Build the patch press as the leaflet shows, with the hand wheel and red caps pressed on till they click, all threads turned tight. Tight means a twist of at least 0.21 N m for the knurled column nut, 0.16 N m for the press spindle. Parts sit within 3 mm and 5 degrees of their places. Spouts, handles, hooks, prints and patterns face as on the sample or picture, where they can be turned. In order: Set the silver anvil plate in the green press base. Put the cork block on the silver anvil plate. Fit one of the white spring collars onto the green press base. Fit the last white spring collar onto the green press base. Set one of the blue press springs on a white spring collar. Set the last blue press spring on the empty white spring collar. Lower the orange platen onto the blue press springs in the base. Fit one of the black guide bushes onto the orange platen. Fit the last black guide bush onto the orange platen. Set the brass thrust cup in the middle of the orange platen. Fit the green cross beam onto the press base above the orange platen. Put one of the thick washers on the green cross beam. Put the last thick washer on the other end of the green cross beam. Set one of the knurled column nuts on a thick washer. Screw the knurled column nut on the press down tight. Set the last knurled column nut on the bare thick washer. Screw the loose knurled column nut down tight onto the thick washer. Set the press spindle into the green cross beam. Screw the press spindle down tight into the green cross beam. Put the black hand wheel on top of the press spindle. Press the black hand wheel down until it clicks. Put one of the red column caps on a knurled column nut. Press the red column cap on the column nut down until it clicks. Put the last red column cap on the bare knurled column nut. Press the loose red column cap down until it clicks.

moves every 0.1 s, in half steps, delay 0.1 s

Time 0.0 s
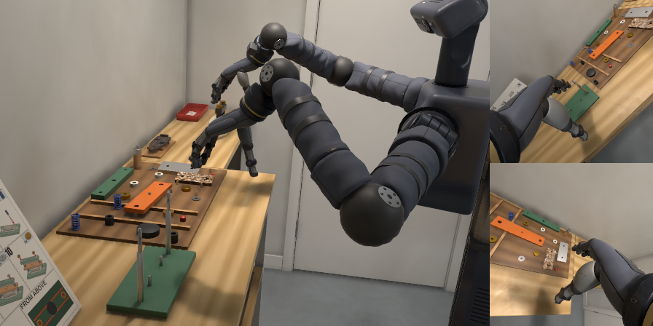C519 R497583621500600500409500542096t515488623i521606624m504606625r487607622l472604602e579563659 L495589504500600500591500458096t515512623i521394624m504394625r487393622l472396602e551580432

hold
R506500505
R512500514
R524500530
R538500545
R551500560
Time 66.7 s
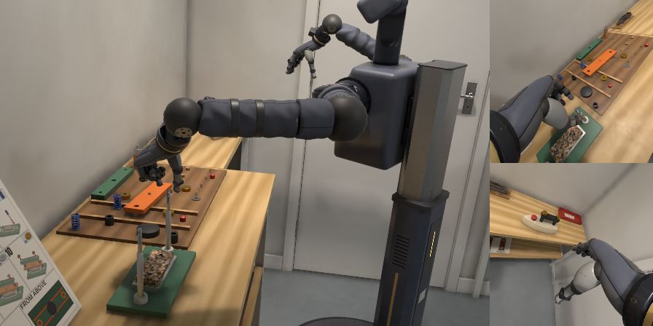C519 R562583762500600500424500565096t515488623i521606624m504606625r487607622l472604602e653570747 L463606516518595525582500443021t515479624i515428625m507456574r490460566l478461559e551560500

hold
Lt500503501i500495501m499500504
Lt500513502i502484502m499498521
Lt500525501i505474500m498477542
Lt500529498i504476498m500445545
Lt500522497i506482497m501443530
Li504490498m502461509
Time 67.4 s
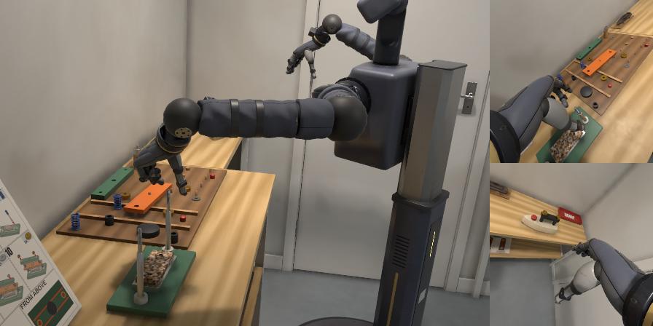C519 R562583762500600500424500565096t515488623i521606624m504606625r487607622l472604602e653570747 L463606516518595525582500443078t515505625i520401626m505422623r490460566l478461559e551560500

Lm501483500
hold
L500498500t500496501i501508501m500504500
L499486499t500488501i501516501m500512500
L493476502500498500500t500485501
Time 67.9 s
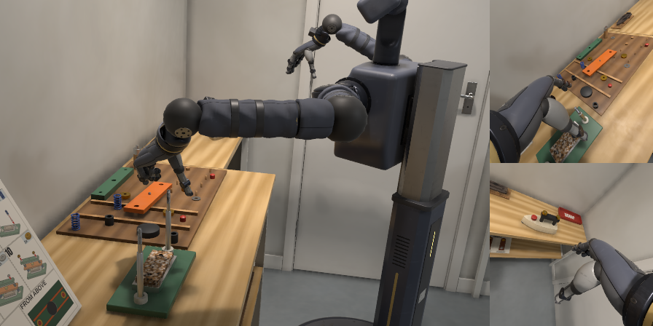C519 R562583762500600500424500565096t515488623i521606624m504606625r487607622l472604602e653570747 L463605516518595525582500443096t515510624i524399625m506398625r490460566l478461559e550560500

L472470513501490501500t500487500i500512500m500512500
L449474527500482500500t500488500i500512500m500512500
L426494538500476500500t500487500i500513500m500512500
L409518544500470500500t500486500i500512500m500512500
L405536546500468500500t500488500i500505500m500512500
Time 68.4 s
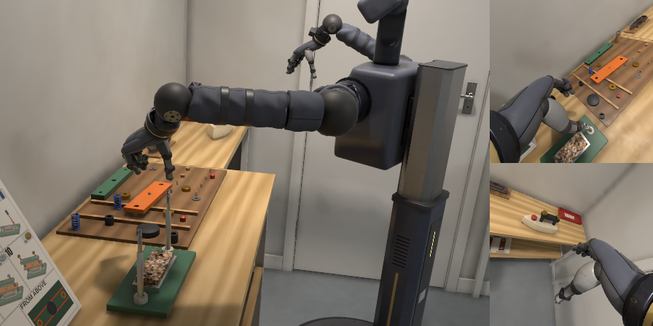C519 R562583762500600500424500565096t515488623i521606624m504606625r487607622l472604602e653570747 L451601522514595528590500456054t515489624i524421625m506417625r490460566l478461559e541558503

L407544543500466500500t500492500i500505500m500505500
L410550543500468503500t500498500m500505500
L413556543500468503500t500502500i499500500m500501500
L416562543499468501500t501497499i499502499m500504499r500500499
L416564540499470501500t500498500i500501500m500501500r499500500
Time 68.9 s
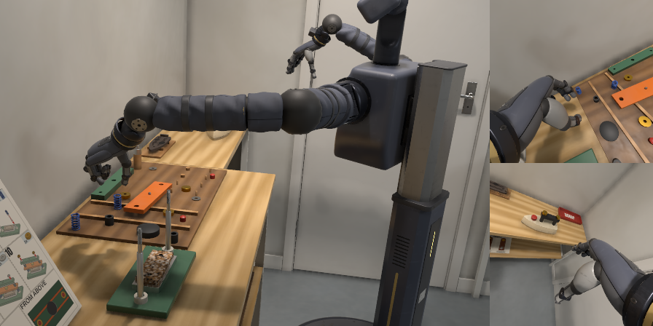C519 R562583762500600500424500565096t515488623i521606624m504606625r487607622l472604602e653570747 L426614534505595531599500484039t515481624i523427625m506427625r490460566l478461559e524560509

L420568538499472501500t500497500i500502500m500502500
L428568535499474501500t500494499i500503500m500503499r500500498l501500498
L443564527499480501500t500501500i500499500m501500500r500500501l501500500
L459554519499484501500t500501500i500499500m500499500
L477540511t500503501
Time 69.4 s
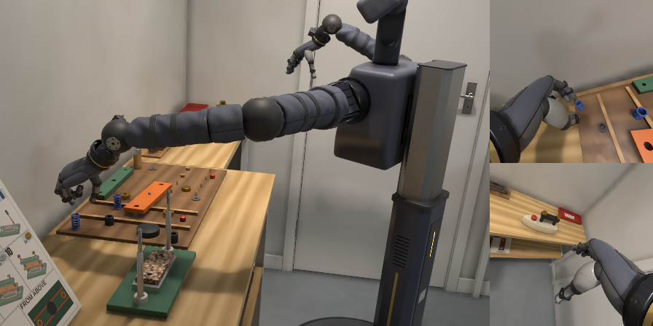C519 R562583762500600500424500565096t515488623i521606624m504606625r487607622l472604602e653570747 L407631543499595531600500506032t515476624i523429625m506430625r490460565l479461559e509569518

L490526505500496500500
L497514500
hold
hold
hold
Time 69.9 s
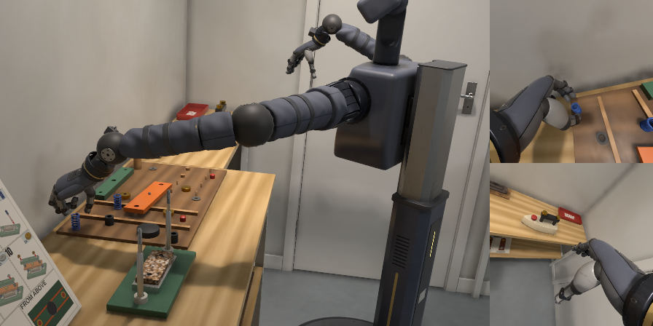C519 R562583762500600500424500565096t515488623i521606624m504606625r487607622l472604602e653570747 L405636544498595531600500509035t515478624i523428625m506428625r490460566l479461559e507571519

L497508500
L496518499500500503500
L496528499
L497532500
L499526501
L500516500
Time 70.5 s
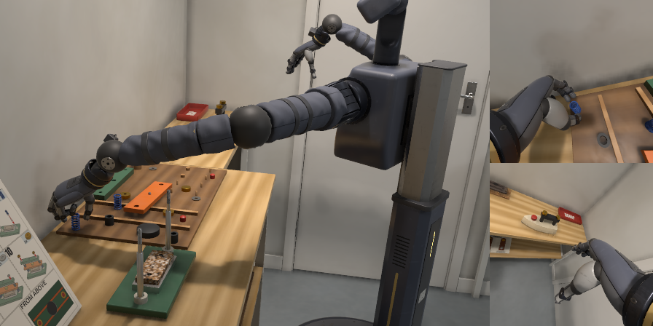C519 R562583762500600500424500565096t515488623i521606624m504606625r487607622l472604602e653570747 L404642544497595531600501509035t515478624i523428625m506428625r490460566l479461559e505573521

hold
L501502499
hold
hold
L500500500t500495500i500503500m500504500
Lt500494500i500504500
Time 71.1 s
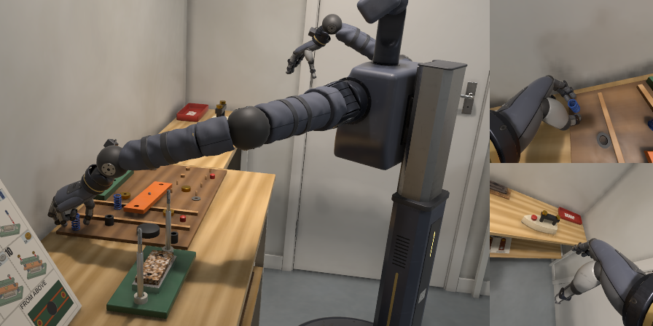C519 R562583762500600500424500565096t515488623i521606624m504606625r487607622l472604602e653570747 L404644544497595531600501509035t515478624i523428625m506428625r490460566l479461559e505573521

Lm500505500
Lt500495500i500504500m500505500
Lt500496500i500504500m500505500
Lt500496500i500504500m500505500
Lt500496500i500504500m500505500
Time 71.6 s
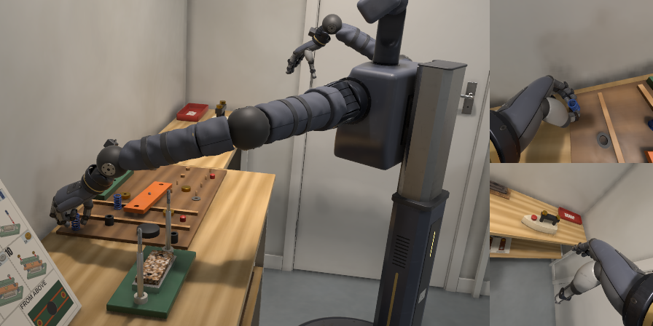C519 R562583762500600500424500565096t515488623i521606624m504606625r487607622l472604602e653570747 L404644544497595531600501509020t515470625i523434625m506436625r490460566l479461559e505573521

Lt500495500i500504500m500505500
Lt499500500i500504500m501500500
Lt500499499i501500500m500501499
Lt500494498i500501500m500503499r500500499
Lt501490497i499502499m500505498r500500497l500500497
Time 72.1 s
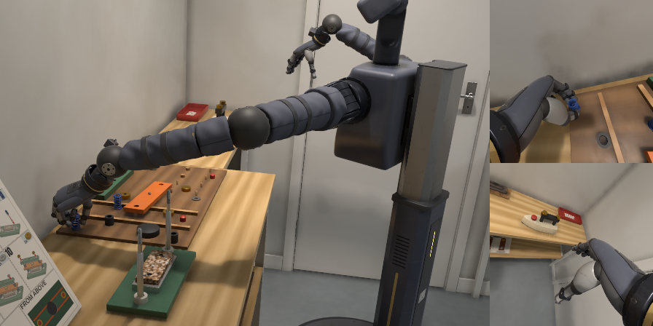C519 R562583762500600500424500565096t515488623i521606624m504606625r487607622l472604602e653570747 L404644544497595531600501509016t515469625i524438625m507439625r490460566l479461559e505573521

Lt501492498i499502499m500504499
Lr500500497
L500498500r500500497l501499498
L500488500i500503499l501499498
L503472497r500500497l501499498
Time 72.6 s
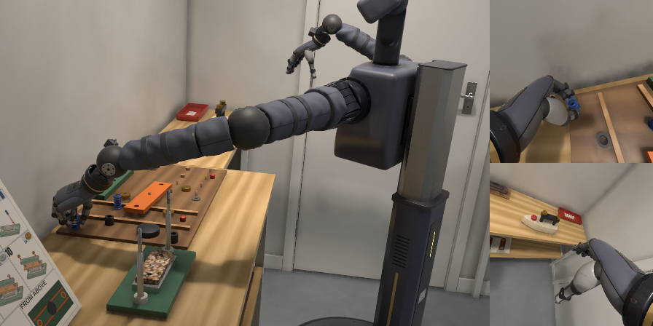C519 R562583762500600500424500565096t515488623i521606624m504606625r487607622l472604602e653570747 L404643544497595531600501509014t515467624i523437625m507439626r490460562l479460556e505573521

L515454481500498500500r500499497l500500498
L529440462500494500500l500500498
L544434440500492500500l500499498
L551434428500490500500
L557440422501490499500r500499499
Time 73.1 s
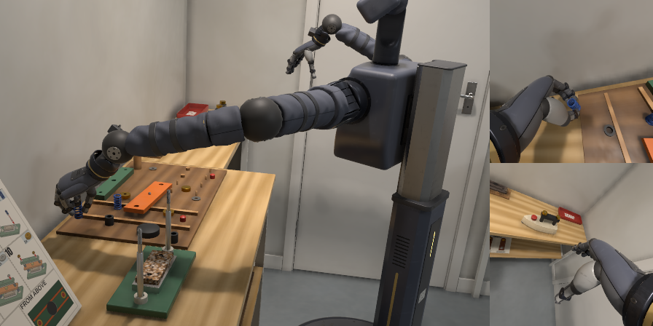C519 R562583762500600500424500565096t515488623i521606624m504606625r487607622l472604602e653570747 L411629534495595530599501513014t515467624i524437625m507439626r490459559l479459553e516562513

L558444420501490499500
L558446418500490500500
L559450416500490500500m499505498r500499499
L561452417501488499500
L561452417501488499500
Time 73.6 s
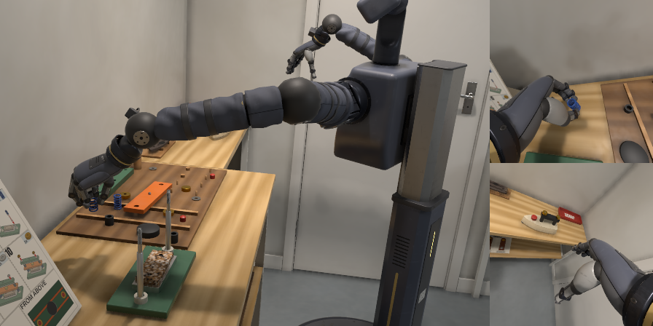C519 R562583762500600500424500565096t515488623i521606624m504606625r487607622l472604602e653570747 L426615512492595530597501523014t515467624i524437625m506439625r490458558l479459552e534552506

L561454415500490500500m500504498
L561458415500490500500
L562460413500488500500
L562462413500488500500
L562468413500488500500
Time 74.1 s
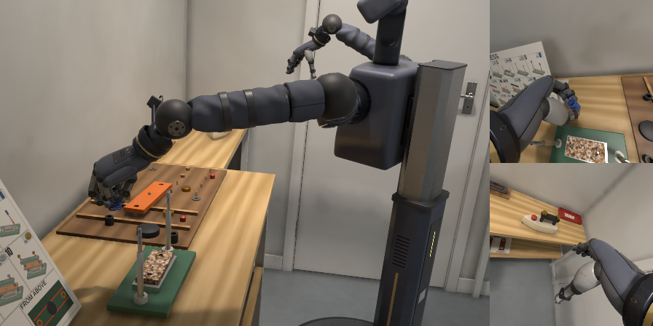C519 R562583762500600500424500565096t515488623i521606624m504606625r487607622l472604602e653570747 L443603489488595529594501534014t515468624i524438625m506440625r490458557l479459552e549550503

L559474416500490500500e534498495
L551486428500490500500
L541496443500492500500
L524508465
L510514482499498499500
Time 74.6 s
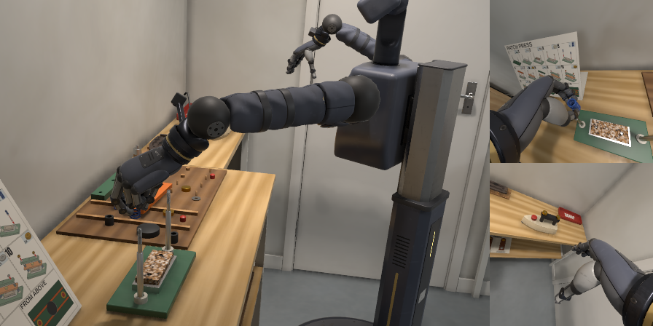C519 R562583762500600500424500565096t515488623i521606624m504606625r487607622l472604602e653570747 L456599470486595529591501542014t515468624i524438625m506440625r490458557l479459552e556552501

L504510496
hold
hold
hold
L500502500499500499500
